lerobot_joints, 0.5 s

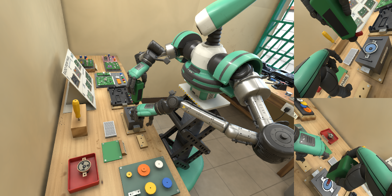R joints 65 25 -56 124 41 -100 55, 425 19 249, 0 4 -100, 94 34 1, 36, tips 16 19 124, 23 70 125, 8 70 124, -10 43 56, -22 42 51. L joints 49 68 -62 133 41 -46 36, 427 113 132, 16 -13 -98, -80 57 -20, 44, tips 15 -6 120, 15 -88 121, 6 -43 75, -10 -40 66, -22 -39 60. Torso joints 267. Base. Camera 634 612 630, -34 -76 -55, -93 34 12
{"right_j1.pos": 65.3, "right_j2.pos": 24.7, "right_j3.pos": -55.9, "right_j4.pos": 123.6, "right_j5.pos": 41.5, "right_j6.pos": -100.1, "right_j7.pos": 55.0, "right_grip.pos": 37, "right_thumb_x.pos": 15.5, "right_thumb_y.pos": 19.2, "right_thumb_z.pos": 124.2, "right_index_x.pos": 22.9, "right_index_y.pos": 70.0, "right_index_z.pos": 125.3, "right_middle_x.pos": 7.6, "right_middle_y.pos": 69.9, "right_middle_z.pos": 124.4, "right_ring_x.pos": -10.2, "right_ring_y.pos": 42.8, "right_ring_z.pos": 55.8, "right_little_x.pos": -22.0, "right_little_y.pos": 42.1, "right_little_z.pos": 50.7, "left_j1.pos": 49.2, "left_j2.pos": 68.4, "left_j3.pos": -62.3, "left_j4.pos": 133.4, "left_j5.pos": 41.4, "left_j6.pos": -46.1, "left_j7.pos": 36.5, "left_grip.pos": 46, "left_thumb_x.pos": 14.7, "left_thumb_y.pos": -6.4, "left_thumb_z.pos": 120.0, "left_index_x.pos": 15.0, "left_index_y.pos": -87.6, "left_index_z.pos": 121.0, "left_middle_x.pos": 6.4, "left_middle_y.pos": -43.1, "left_middle_z.pos": 74.5, "left_ring_x.pos": -9.5, "left_ring_y.pos": -40.0, "left_ring_z.pos": 66.1, "left_little_x.pos": -21.6, "left_little_y.pos": -38.8, "left_little_z.pos": 59.8, "t1.pos": 266.7, "forward.pos": 0.0, "left.pos": 0.0, "turn_left.pos": 0.0}

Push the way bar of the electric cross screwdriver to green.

{"right_j1.pos": 64.3, "right_j2.pos": 25.3, "right_j3.pos": -56.6, "right_j4.pos": 123.6, "right_j5.pos": 40.6, "right_j6.pos": -99.1, "right_j7.pos": 54.9, "right_grip.pos": 22, "right_thumb_x.pos": 19.2, "right_thumb_y.pos": 56.2, "right_thumb_z.pos": 111.1, "right_index_x.pos": 21.8, "right_index_y.pos": 51.3, "right_index_z.pos": 119.3, "right_middle_x.pos": 5.8, "right_middle_y.pos": 53.7, "right_middle_z.pos": 118.0, "right_ring_x.pos": -10.6, "right_ring_y.pos": 42.1, "right_ring_z.pos": 56.1, "right_little_x.pos": -21.6, "right_little_y.pos": 42.1, "right_little_z.pos": 50.7, "left_j1.pos": 49.3, "left_j2.pos": 68.3, "left_j3.pos": -62.3, "left_j4.pos": 133.2, "left_j5.pos": 41.6, "left_j6.pos": -46.1, "left_j7.pos": 36.3, "left_grip.pos": 46, "left_thumb_x.pos": 14.7, "left_thumb_y.pos": -6.2, "left_thumb_z.pos": 120.0, "left_index_x.pos": 15.1, "left_index_y.pos": -86.8, "left_index_z.pos": 120.8, "left_middle_x.pos": 6.4, "left_middle_y.pos": -43.2, "left_middle_z.pos": 73.7, "left_ring_x.pos": -9.5, "left_ring_y.pos": -40.1, "left_ring_z.pos": 66.2, "left_little_x.pos": -20.7, "left_little_y.pos": -39.1, "left_little_z.pos": 60.1, "t1.pos": 266.4, "forward.pos": 0.0, "left.pos": -0.2, "turn_left.pos": 0.0}
